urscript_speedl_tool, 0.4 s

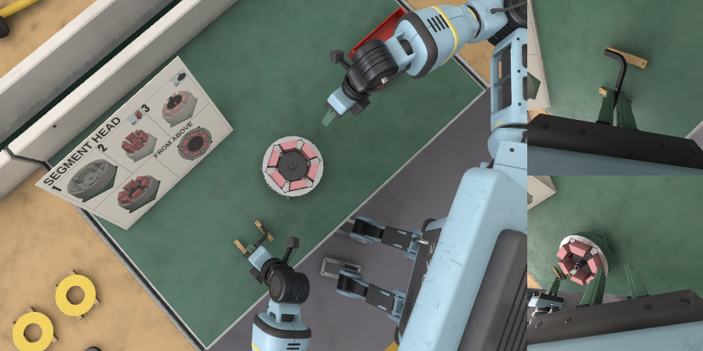R 176 878 239, -22 94 -26, 71 34 61, 34. L -26 1002 -102, -41 86 31, 58 50 -64, 7. Base. Camera 1042, 0 99 10, 100 0 0

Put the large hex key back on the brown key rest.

speedl(in_tool([0.000, 0.000, 0.000, 0.00, 0.00, 0.00]), a=5) # right
rq_move(176) # right
speedl(in_tool([0.004, 0.021, 0.036, 0.00, 0.00, 0.01]), a=5) # left
rq_move(255) # left
set_base([0.000, 0.000, 0.000])
